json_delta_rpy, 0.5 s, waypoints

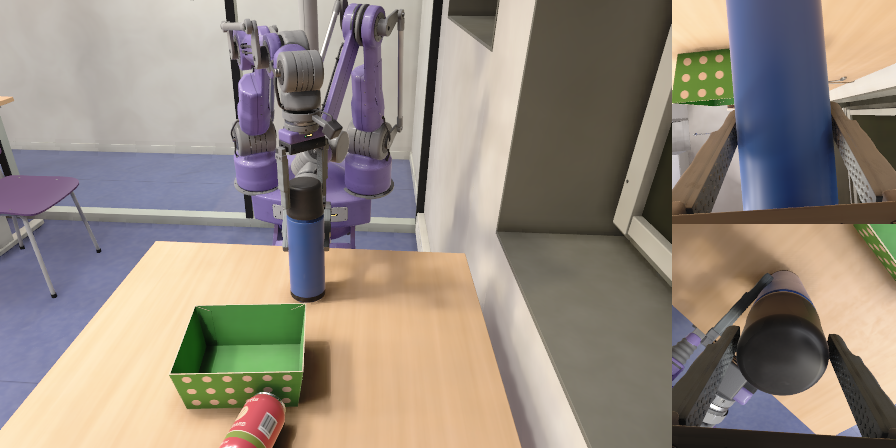R 500 60 235, 0 0 -100, 71 -71 0, 78. L 505 61 126, 90 8 -42, -9 100 0, 73. Camera 1368 196 634, -88 -7 -47, -8 100 0

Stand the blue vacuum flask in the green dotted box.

{"right": {"position": {"x": 0.4, "y": 0.1, "z": 10.5}, "rotation": {"roll": 0.3, "pitch": 0.1, "yaw": -1.7}, "grip": 1.00}, "left": {"position": {"x": 0.1, "y": 0.1, "z": 0.0}, "rotation": {"roll": 0.0, "pitch": 0.0, "yaw": 1.0}, "grip": 0.78}}
